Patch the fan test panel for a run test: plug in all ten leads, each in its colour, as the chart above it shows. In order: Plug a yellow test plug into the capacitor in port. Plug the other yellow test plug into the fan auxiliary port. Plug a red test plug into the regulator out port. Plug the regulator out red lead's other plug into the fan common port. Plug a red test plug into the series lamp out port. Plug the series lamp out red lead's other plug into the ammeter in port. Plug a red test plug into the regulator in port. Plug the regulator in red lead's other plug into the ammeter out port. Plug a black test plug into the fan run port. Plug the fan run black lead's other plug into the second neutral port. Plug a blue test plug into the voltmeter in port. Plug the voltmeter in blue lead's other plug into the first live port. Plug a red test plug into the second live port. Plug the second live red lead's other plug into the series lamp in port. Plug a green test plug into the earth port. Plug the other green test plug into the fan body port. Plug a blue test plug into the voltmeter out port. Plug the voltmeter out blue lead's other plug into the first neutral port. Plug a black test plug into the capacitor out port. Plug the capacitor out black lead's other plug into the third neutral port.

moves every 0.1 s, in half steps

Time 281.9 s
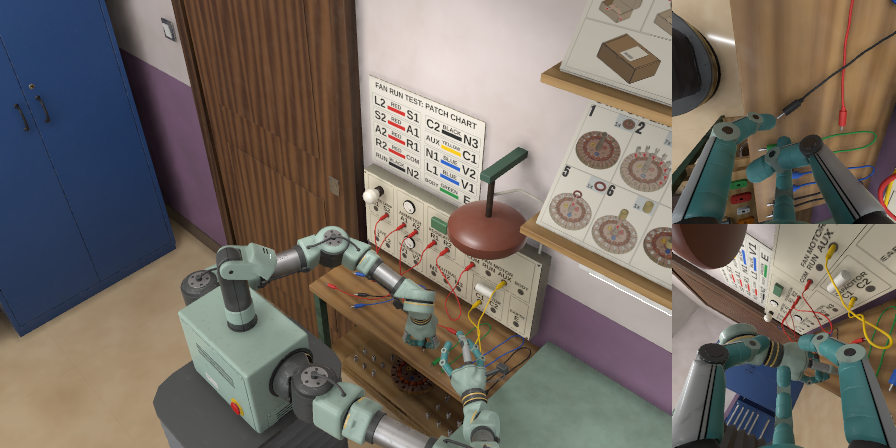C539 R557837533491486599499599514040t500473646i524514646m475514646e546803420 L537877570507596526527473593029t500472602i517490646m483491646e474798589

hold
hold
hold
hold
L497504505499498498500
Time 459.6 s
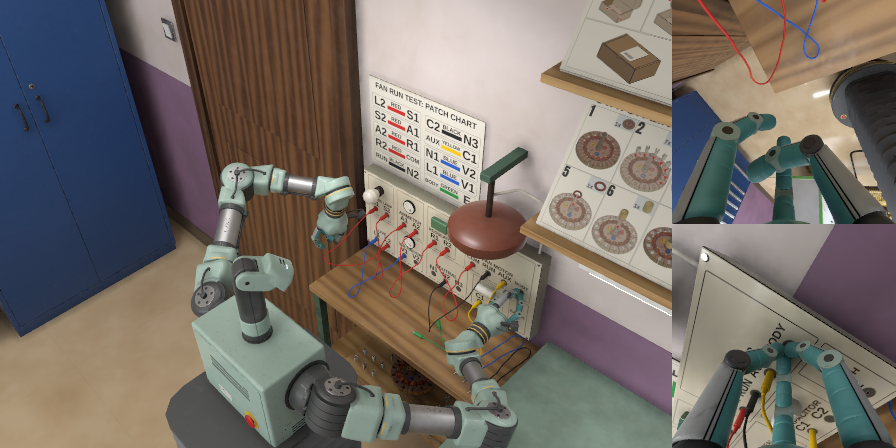C539 R600834571571486569510599509005t500489647i509506646m491505647e565826462 L471834632481597516574525437028t500472602i517491646m484490646e412766622

R440496446502494499500t500482500i515509500m484510500 L577534439489500486500
R414498437506482498500m490506500 L600546420486500483500
R393500433507468496500 L614552408485502482500
R371502438509450495500e496488407 L621558402483502480500
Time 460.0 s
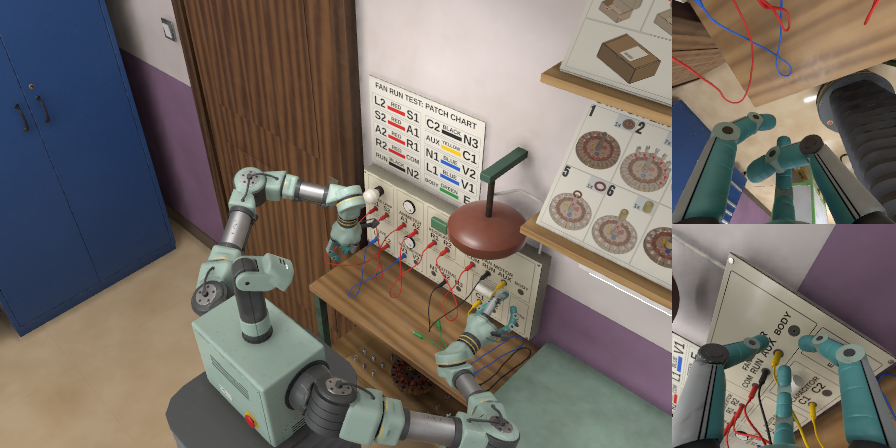C539 R589834563566484574510599512040t500472647i524514646m476515647e564827453 L484840623488599510575516436028t500472602i517491646m484490646e421771623

R355504444508432494500t500501500m500499500 L623560401482502478500
R344504450505420493500t500501500m500499500 L624560399481500477500
R340504454501414494500 L623560401481500477500
R339504457497412497500i500499500 L624560399481500477500
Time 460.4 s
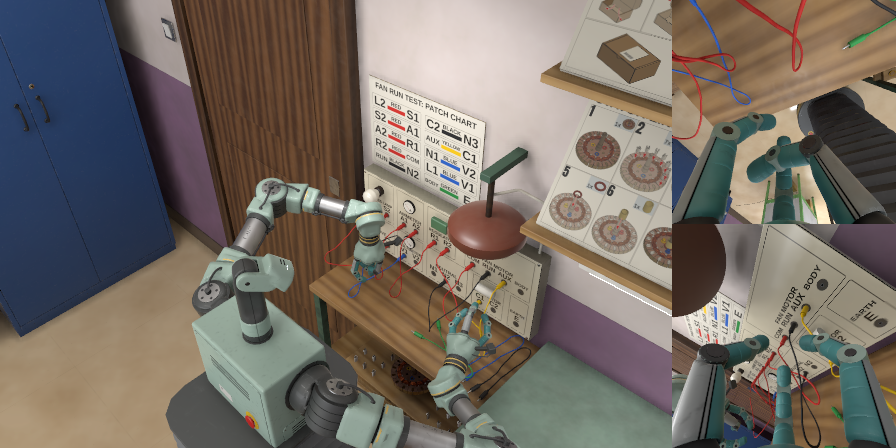C539 R567835556536480591507598518040t500472647i524515646m476514647e563823438 L503849608499600502576502434028t500472602i517491646m484490646e435780621

R347506460492416499500e494460440 L623560403481500477500
R374506467490430500500e498462460 L618568410481502477500
R403508474488446502500 L608576421481502477500
R438504484491464502500 L589590444482502478500
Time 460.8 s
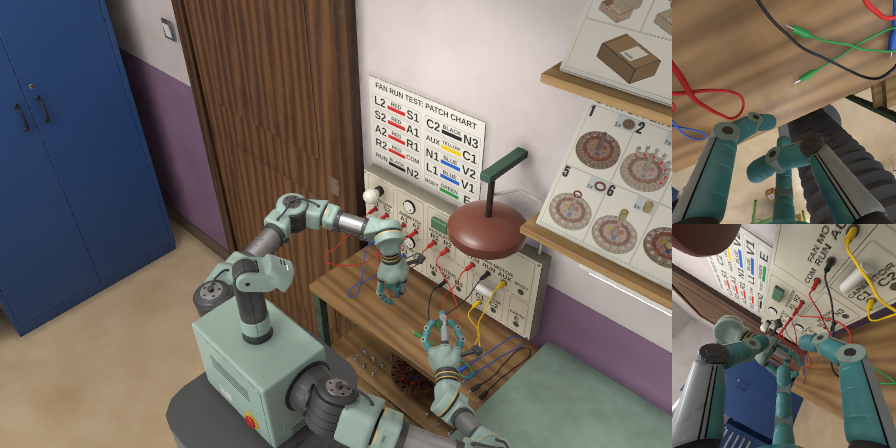C539 R546836550500483599501599517040t500472647i524514646m476514647e562818430 L522859594509599492575488435028t500472602i517491646m484490646e448791617

R462502492 L568600469483500480500
L544594490486500483500
L525578502490500488500
L511550504
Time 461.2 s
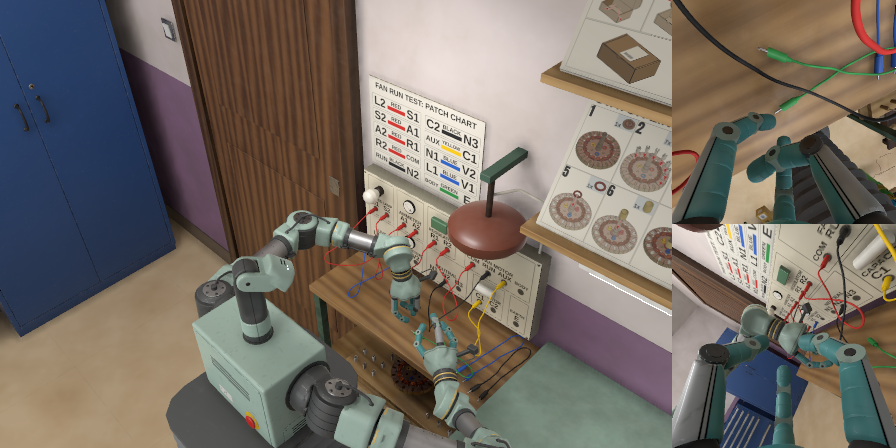C539 R542837549491486599498599514040t500472647i524514646m476514647e562817429 L531873590518597484573476436028t500472602i517491646m484490646e452804614

hold
L498508501
L497500500500500497500
hold
